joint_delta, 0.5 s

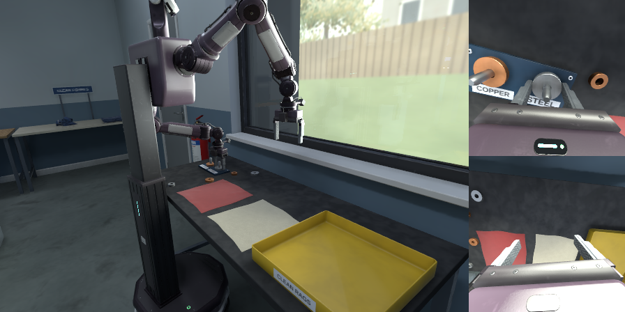R joints -8 121 -29 116 -44 13 115, 327 -480 277, 0 0 -100, 0 -100 0, 110. L joints -4 3 -33 87 -2 -81 35, 363 35 29, 0 0 -100, 0 -100 0, 59. Torso joints 912. Base. Camera -572 -1106 526, 65 70 -28, 72 -69 -5

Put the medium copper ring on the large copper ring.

R499500501500500500500500 L500500500496500504500517
